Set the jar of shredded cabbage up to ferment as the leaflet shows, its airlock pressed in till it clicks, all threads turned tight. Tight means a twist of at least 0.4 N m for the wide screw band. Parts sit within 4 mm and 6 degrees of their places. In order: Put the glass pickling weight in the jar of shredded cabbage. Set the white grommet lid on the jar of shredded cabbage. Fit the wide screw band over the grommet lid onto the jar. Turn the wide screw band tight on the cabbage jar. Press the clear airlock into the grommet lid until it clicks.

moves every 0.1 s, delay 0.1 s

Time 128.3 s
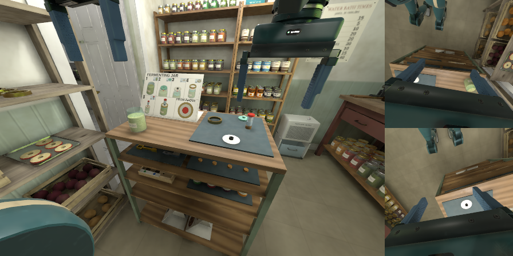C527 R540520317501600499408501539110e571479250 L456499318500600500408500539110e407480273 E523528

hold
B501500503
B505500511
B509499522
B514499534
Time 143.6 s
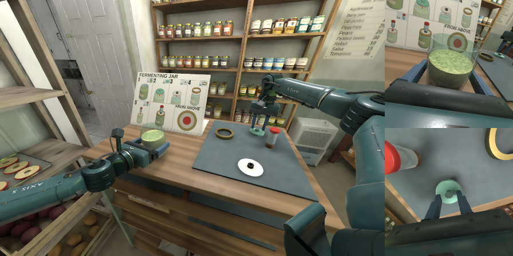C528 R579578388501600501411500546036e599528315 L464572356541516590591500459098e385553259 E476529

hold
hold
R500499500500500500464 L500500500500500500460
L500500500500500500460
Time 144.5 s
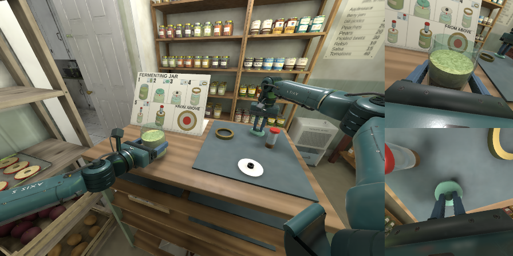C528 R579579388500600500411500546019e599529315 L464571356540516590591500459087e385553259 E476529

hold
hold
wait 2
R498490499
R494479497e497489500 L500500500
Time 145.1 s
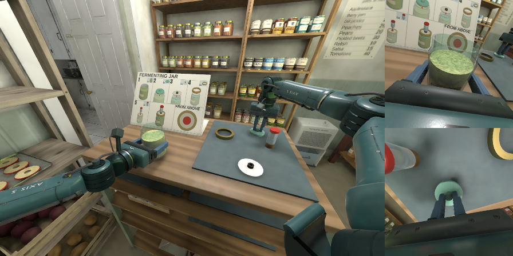C528 R579579388500600500411500546019e599529315 L464571356541516590591500459087e385553259 E476529

R480473491500499500500
R467473485500497500500
R457476481500493500500
R453479479499490500500
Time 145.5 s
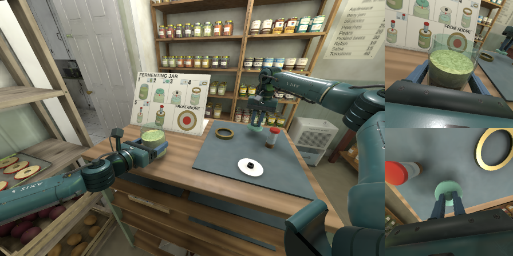C528 R572569385501600501410500544019e598524315 L464571356541515590591500458087e385553259 E476529

R452482478499489500500
R452484478500489500500
R451485479500488500500e486486505
R450486479499488500500e482484507
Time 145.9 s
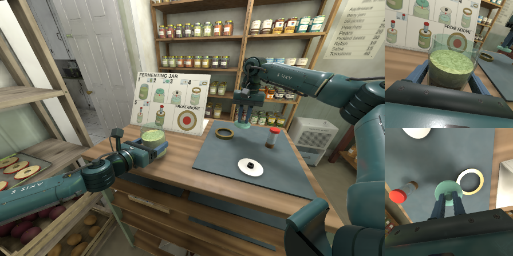C528 R551561376501600501405501530019e595521316 L464571356541515590591500458087e385553259 E476529

R450485480500489500500e479484508
R450485481500489501500e476486509
R449485482500488501500e473486509
R449486483500488500500e469485509
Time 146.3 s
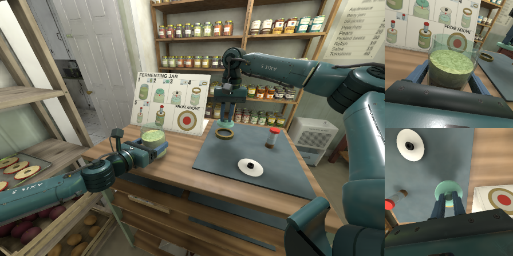C528 R527554366500600501401500511019e583512320 L464571356541515590591500458087e385553259 E476529

R449486485500489500500e465485509
R449486486500489500500e462486508
R448486487500488500500e459487507
R447486488500488500500e456489505
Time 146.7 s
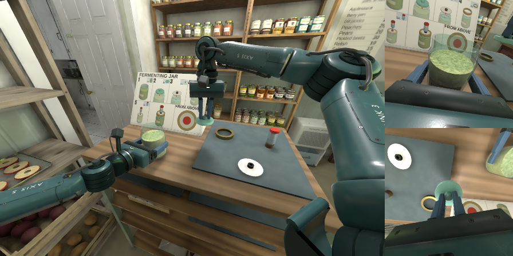C528 R508550361501600501400501496019e571508323 L464571356541515590591500458087e385553258 E476529

R447486491500489501500e453490503
R447486492500489501500
R448488493500489500500
R449492493500489500500
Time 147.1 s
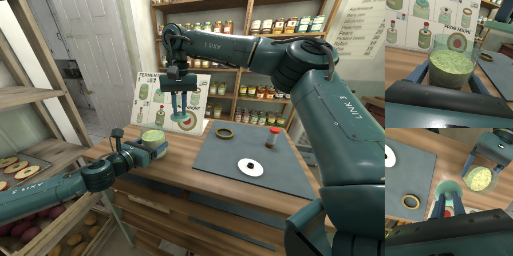C528 R485544356500600500402500479019e552503324 L464571356541515590591500458087e385553259 E476529

R455498495500490500500
R464503496501492501500
R478509498501495501500
R489511499500497500500
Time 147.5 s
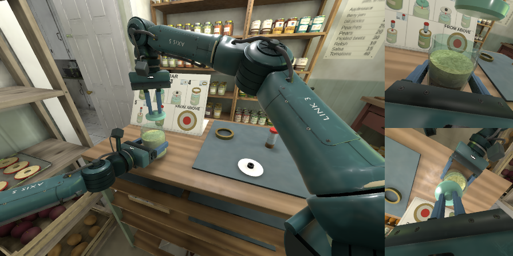C528 R464543354500600500407500464019e531505322 L464571356541515590591500458087e385553259 E476529

R496508500500498500500
hold
hold
hold
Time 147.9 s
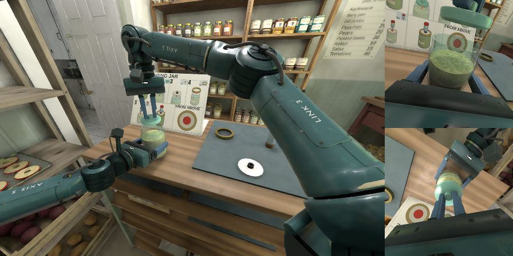C528 R463546354500600500408500462019e530506323 L464571356541515590591500458087e385553258 E476529

R499506500
R499513500
R499520500
R500523500e506505504
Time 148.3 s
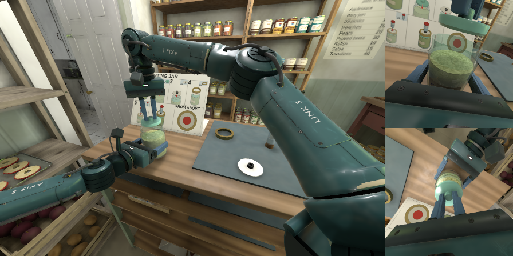C528 R462549354500600501408500462019e531508324 L464571356541515590591500458087e385553259 E476529

R500523500
R500519500
R500514500
R500508500
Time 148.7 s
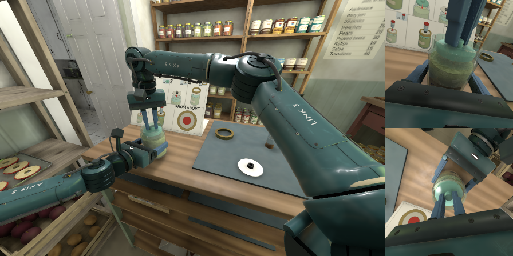C528 R462558353500600500408500462019e532510325 L464571356541516590591500458087e385553258 E476529

R500503500
hold
R500500500
hold
R500500500500500500513
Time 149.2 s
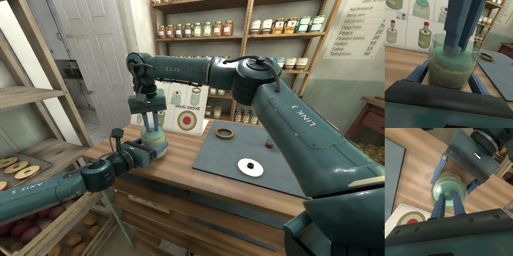C528 R462560354500600500408500462019e533511326 L464571356541516590591500458087e385553259 E476529

hold
hold
hold
R500499500
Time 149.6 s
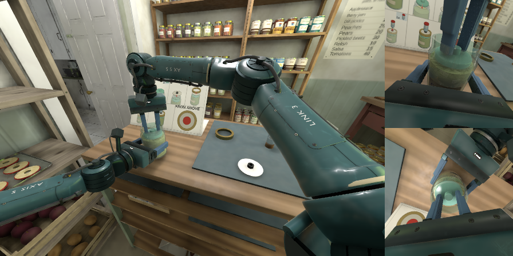C528 R462560354500600500408500462032e533511326 L464571356541516590591500458087e385553259 E476529

R500490500
R501479499500500500514
R509472493
R520473486
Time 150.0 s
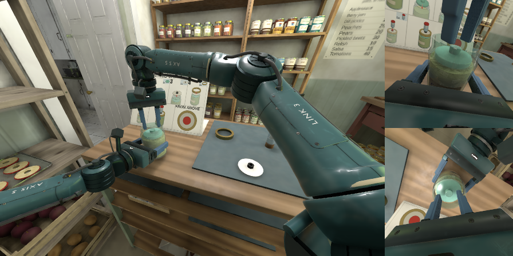C528 R463554353500600500408500462041e532509325 L464571356541515590591500458087e385553258 E476529

R532483479
R541496474500501500500
R545506471e553495498
R546509471499502499500
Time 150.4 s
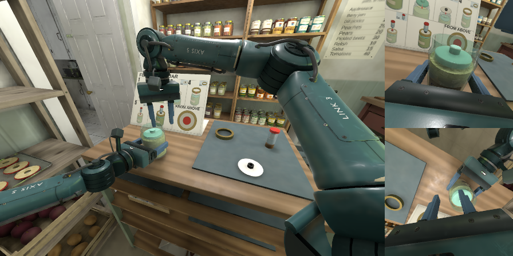C528 R477549344500600501407500463046e547504325 L464571356541515590591500458087e385553258 E476529

R547511474499502499500
R548513478
R549514481499501500500
R550515485499502500500e550514488
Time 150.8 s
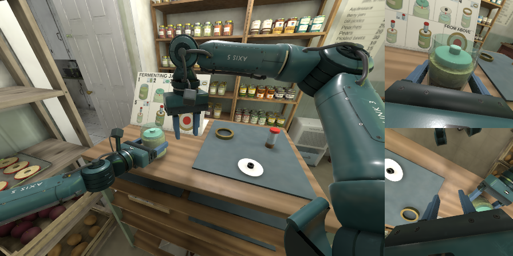C528 R500554333500600501407500465046e574507321 L464571356541516590591499458087e385553258 E476529

R551515489e549517485
R551516493499501499500e548522483
R552517496500501499500e546527480
R551517499500502500500e544530477
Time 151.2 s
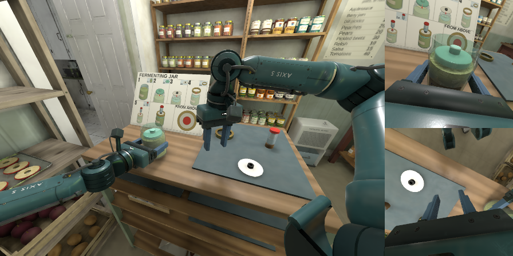C528 R519560329500600500406500466046e590514316 L464572356541516590591499458087e385553258 E476529

R550516501
R547515503499501499500
R541514504500501499500
R533512504500501499500
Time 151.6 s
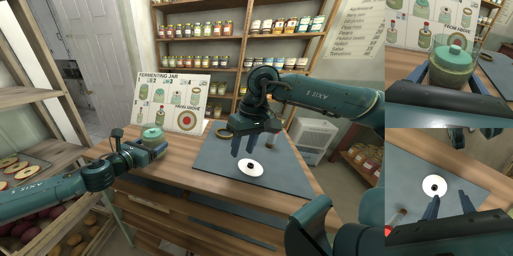C528 R541567330500600500405500469046e610530304 L464571356541516590591499458087e385553258 E476529

R525509504
R517505504
R508502502
hold
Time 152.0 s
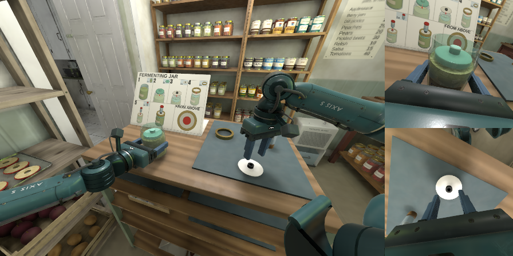C528 R549570331500600500405500469046e614535299 L464571356541516590591499458087e385553258 E476529

R500500500
hold
R500502500500501500490
R499508500
R498515501
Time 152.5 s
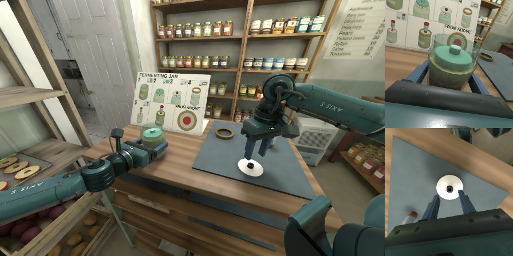C528 R549570331500600500405500470041e614536299 L464571356541516590591499458087e385553259 E476529

R498520501
R499520501
R500517500
R500512500
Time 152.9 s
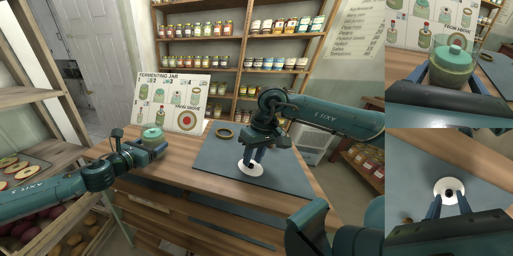C528 R549578332500600500405500470036e615537299 L464571356541515590591499458087e385553258 E476529

R500506500
hold
hold
R500500500500500500464
hold
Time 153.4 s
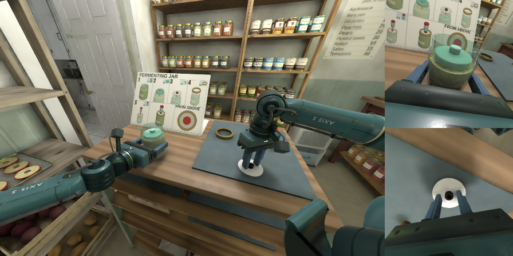C528 R549581332500600500405500470036e615538298 L464571356541515590591499458087e385553258 E476529

hold
hold
hold
hold
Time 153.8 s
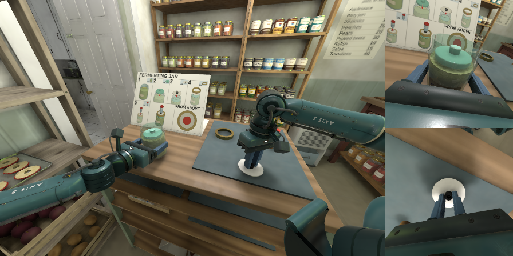C528 R549581332500600500405500470019e615538298 L464571356541515590591499458087e385553258 E476529

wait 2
R499490500
R496479500
R484471500
R472469500500499500500e481472521
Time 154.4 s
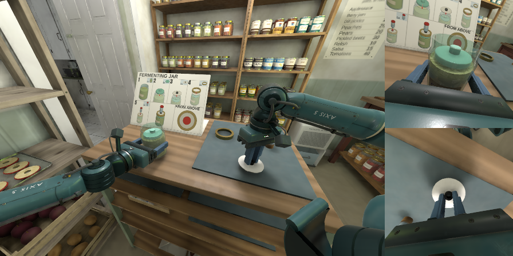C528 R546573332500600500405500470019e612535301 L464571356541515590591499459087e385553258 E476529

R461471501e473464525 L500500500500500501500
R456473502500499500500e468463525
R453476503
R452477504500499501500
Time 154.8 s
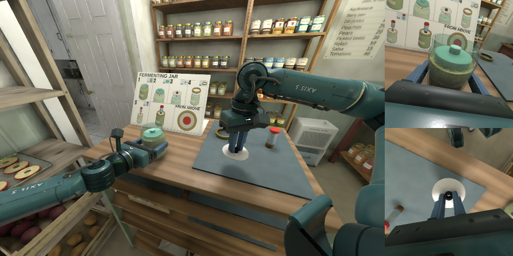C528 R530563332501600500405501468019e603523309 L464571356541515590591499459087e385553259 E476529

R452480506500498501500
R452481508
R451482511500499500500e454476514
R451482513500498500500e452478511
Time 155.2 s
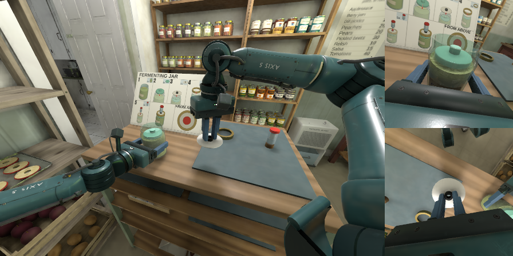C528 R509554335500600500406500467019e585511318 L464571356541515590591499459087e385553259 E476529

R452483515
R453485517501499501500
R453486519501499501500
R453487520500498501500
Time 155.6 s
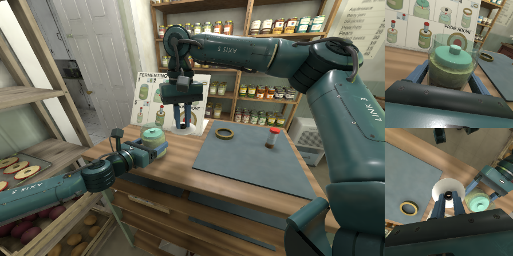C528 R489547342500600500406500465019e564504323 L464571356541515590591499459087e385553259 E476529

R454489521
R456493521501499500500
R463499518501499500500
R470505515
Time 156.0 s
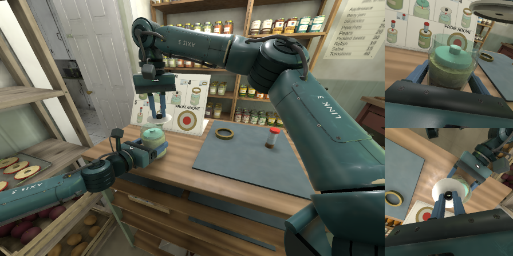C528 R469543350500600499407500463019e541503324 L464571356541515590591499459087e385553258 E476529

R482509510e479504497
R491511505
R498507502501499501500
hold
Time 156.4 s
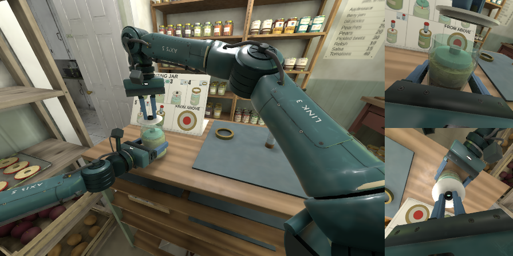C528 R462547353500600500407500462019e530506323 L464571356541515590591500459087e385553258 E476529

R501500500500500500500
hold
R500501500
R500506500
R499512500
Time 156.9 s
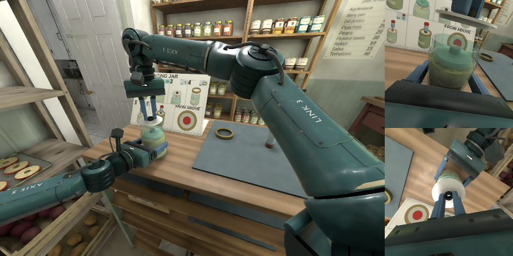C528 R462548353500600500408500462019e530506323 L464571356541515590591499459087e385553258 E476529

R500514500
R500513500
R500509500
R500506500
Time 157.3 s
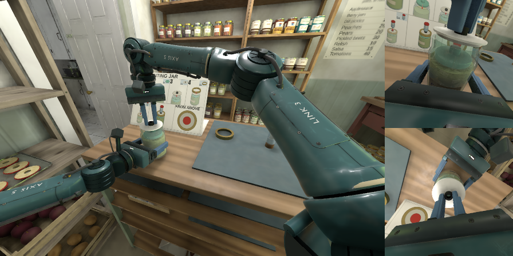C528 R462553353500600500408500462019e531508324 L464571356541515590591499459087e385553258 E476529

hold
hold
hold
R500500500500500500513
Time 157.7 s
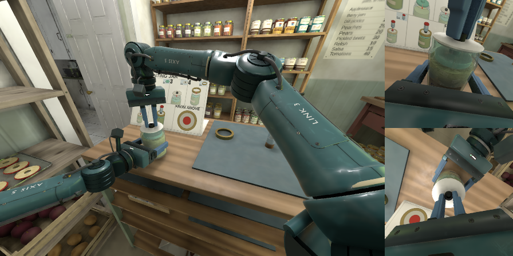C528 R462554353500600500408500462019e532509325 L464571356541515590591499459087e385553258 E476529

hold
hold
hold
R500494500
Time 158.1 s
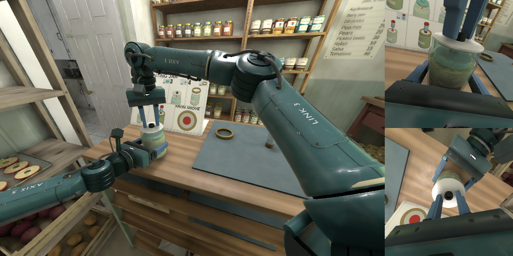C528 R462554353500600500408500462032e532509325 L464571356541515590591499459087e385553258 E476529

R500483500
R506472501500500500540
R517465502500500500540
R532472505500500500540
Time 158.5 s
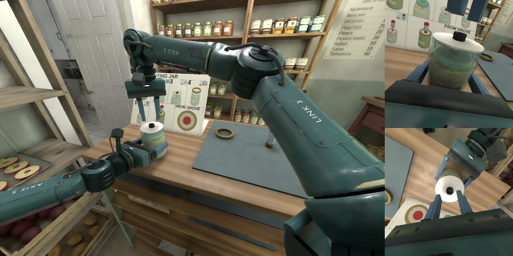C528 R464546354500600500408500462042e531506323 L464571356541515590591499459087e385553258 E476529

R545488507500501500540
R552505510500502500540e551500505
R553515512500502500540e551505504
R551519513500501500537e548510503
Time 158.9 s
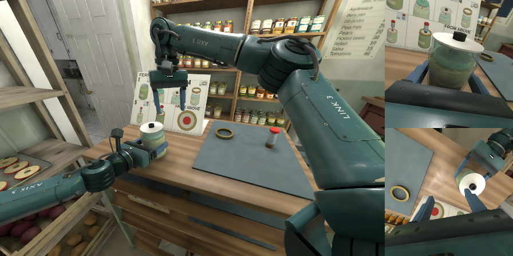C528 R483543357500600500407500464078e547504324 L464571356541515590591499459087e385553258 E476529

R550521516500501499500e543513502
R549522518499502500500e539514500
R548522520
R547522522500501500500
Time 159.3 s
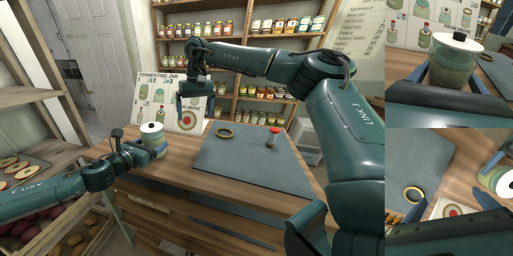C528 R504551364499600500406499466110e566509325 L464571356541515590591499458087e385553258 E476529

R545523524500502499500
R544524525500502499500
R542523526
R538521524501501500500e516511497
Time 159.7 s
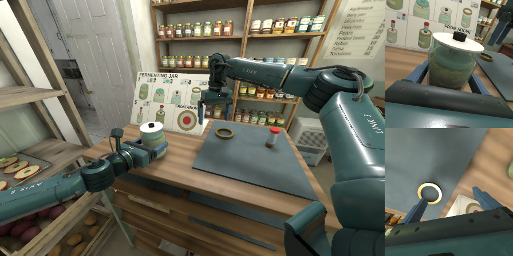C528 R524561375500600500405500467110e578516324 L464571356541515590591499459087e385553258 E476529

R533518521501502500500e511508498
R525514516e507507499
R518511512e504506500
R510506507
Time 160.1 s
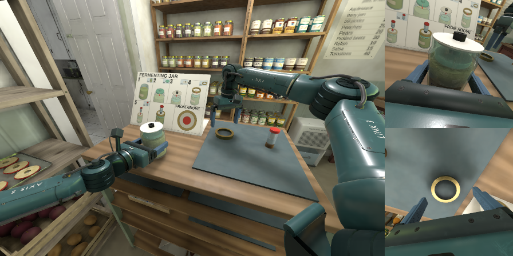C528 R537569383500600500405500469110e583520323 L464571356541515590591499459087e385553258 E476529

R504502503
hold
hold
hold
R499509500500500500494
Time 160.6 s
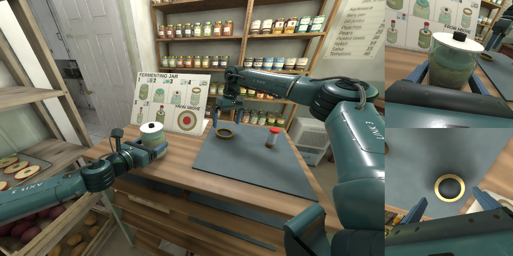C528 R539570384500600500405500469110e583521323 L464571356541515590591499459087e385553258 E476529

R498519500
R499525501
R499524501
R500521500
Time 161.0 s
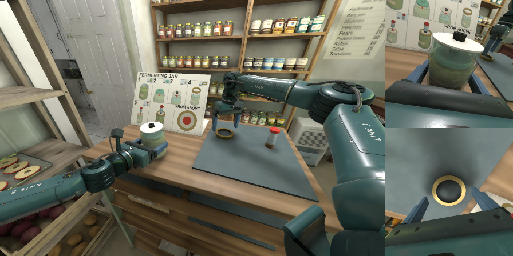C528 R538578384500600500405500469104e584525324 L464571356541515590591499459087e385553258 E476529

R500515500
R500508500
hold
hold
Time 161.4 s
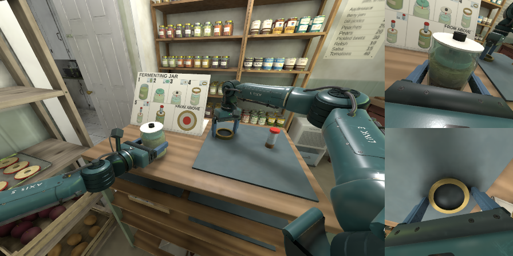C528 R538583384500600500405500469104e584526324 L464571356541515590591499459087e385553258 E476529

R500500500500500500460
R500500500500500500460
R500500500500500500460
R500500500499500500460
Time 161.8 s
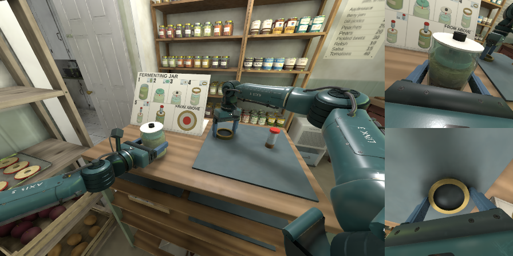C528 R538583384500600500405500469091e584526324 L464571356541515590591499459087e385553258 E476529

R500500500499500500460
R500500500500500500490
R500500500500500500490
R500500500500500500490
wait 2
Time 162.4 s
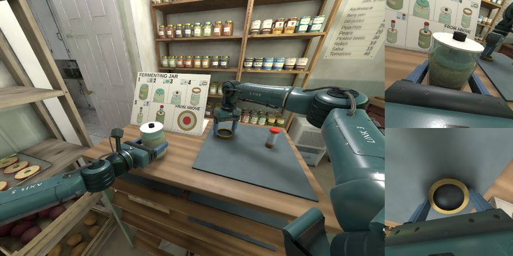C528 R538583384500600500405500469087e584526325 L464571356541515590591499459087e385553258 E476529

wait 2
R500489499
R497477497
R488467490500499500500
R478464482500497500500e495482497
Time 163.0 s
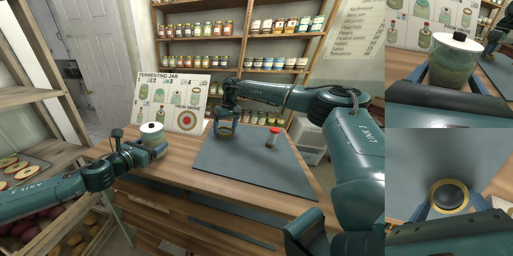C528 R537579384500600500405500469087e584525324 L464571356541515590591499459087e385553258 E476529

R470464476500495500500
R465467473500493500500
R461472473500492500500
R457474474500492500500
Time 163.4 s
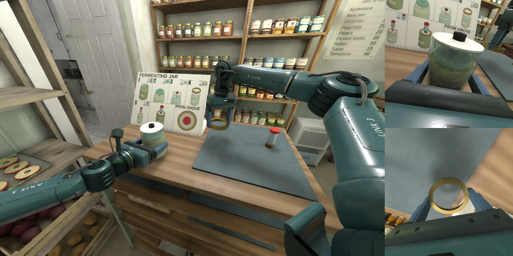C528 R526564375500600500407500463087e581518324 L464572356541515590591499459087e385553259 E476529

R455477478499493500500e471483504
R453479480499493500500e467483503
R451481482500493500500e463485503
R449483484500493500500e459487503
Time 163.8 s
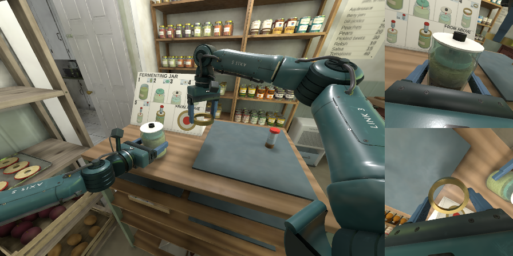C528 R504552364500600500413500452087e565509325 L464571356541515590591499459087e385553259 E476529

R448485486500493500500e456489502
R448487487500492501500e455492500
R448489488500492501500e453494497
R450492489500493500500
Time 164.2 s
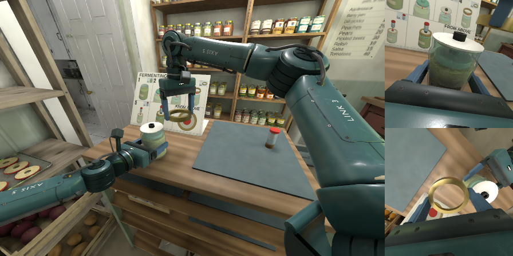C528 R484547358500600500418500443087e551506326 L464572356541515590591499459087e385553259 E476529

R456498490501494500500
R464504492501495500500
R477509495500497501500
R489511498500498501500
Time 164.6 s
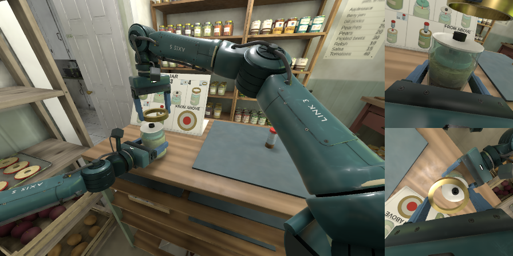C528 R465546354501600500423501436087e532506324 L464571356541515590591500459087e385553259 E476529

R497508500
hold
hold
hold
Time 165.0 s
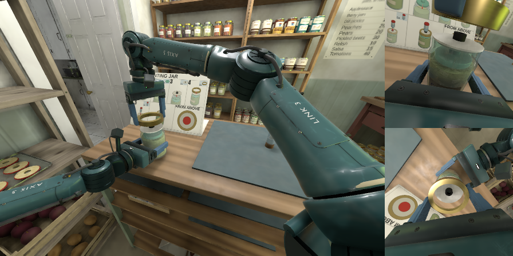C528 R462549353500600500424500435087e531508324 L464571356541515590591499459087e385553258 E476529

R500506500
R499513500
R500516500
R500514500
R500511500
